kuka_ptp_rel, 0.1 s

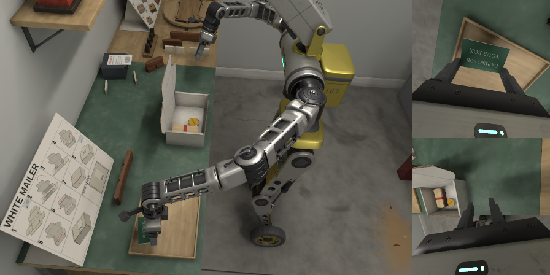R joints 45 66 -38 120 80 -79 42, 436 -246 181, 33 32 -89, 8 -95 -31, 34. L joints 87 55 -109 45 104 -69 -1, 518 535 65, 7 2 -100, 19 -98 0, 90. Torso joints 474. Base. Camera 352 977 1082, 1 -64 -77, -100 -6 4

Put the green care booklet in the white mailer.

R: PTP_REL {A1 -0.05, A2 0.10, A3 0.05, A4 0.06, A5 0.06, A6 0.06, A7 -0.01}
L: PTP_REL {A1 1.70, A2 2.14, A3 -0.09, A4 6.09, A5 -1.88, A6 -0.31, A7 0.35}
L: GRIP(85.9)
